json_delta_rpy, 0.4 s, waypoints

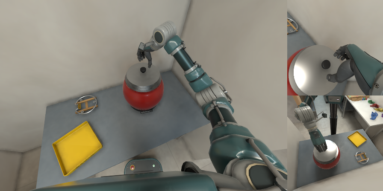R 630 -50 411, 0 -1 -100, 82 58 -1, 65, tips 15 7 124, 21 86 126, 4 87 125, -12 87 122, -27 92 108. Base. Head -4 56. Camera 126 -8 817, 56 -4 -83, -7 -100 0

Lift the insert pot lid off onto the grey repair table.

{"arm": {"position": {"x": -0.7, "y": 0.6, "z": -26.0}, "rotation": {"roll": 0.2, "pitch": 0.3, "yaw": 15.3}, "grip": 0.48, "thumb": {"thumb_x": 0.5, "thumb_y": 13.5, "thumb_z": -1.0}, "index": {"index_x": 0.0, "index_y": -8.9, "index_z": -0.5}, "middle": {"middle_x": 0.0, "middle_y": -8.1, "middle_z": -0.6}, "ring": {"ring_x": 0.0, "ring_y": -6.0, "ring_z": 0.0}, "little": {"little_x": -0.2, "little_y": -8.3, "little_z": 0.7}}, "base": {"forward": 0.4, "left": -0.4, "turn_left": 0.0}}
